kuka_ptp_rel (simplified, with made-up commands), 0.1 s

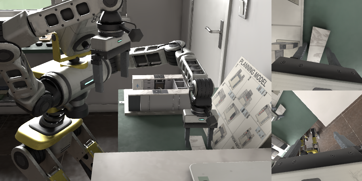R joints 163 34 -131 82 -38 108 -146, 368 -238 329, 0 0 -100, 0 -100 0, 110. L joints 104 14 -106 71 -73 83 -7, 520 54 21, 0 0 -100, -88 -48 0, 64. Torso joints 220. Base. Camera 820 -915 648, -45 80 -40, 87 49 0

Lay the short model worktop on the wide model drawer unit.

L: PTP_REL {A1 -0.07, A2 -0.03, A3 -0.01, A4 -0.02, A5 -0.01, A6 -0.05, A7 0.00}
L: GRIP(42.1)
